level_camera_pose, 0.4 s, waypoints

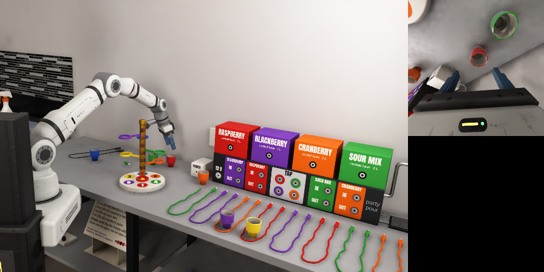R -150 533 1784, 30 95 13, -42 1 91, 80. Base. Camera 1518, 1 26 97, 100 -5 0
R463633696530595513458501591080 B500500500

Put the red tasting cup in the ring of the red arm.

R464640699532594514458501591080
